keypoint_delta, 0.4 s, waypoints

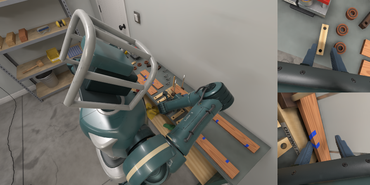R 234 691 496, 78 38 50, 31 -93 20, 57. L -174 687 943, 37 87 33, 67 0 -75, 36. Base. Camera 750, -8 76 64, 99 11 0

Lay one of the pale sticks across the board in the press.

R478490486501500500501500501 L500500500504500497498500503
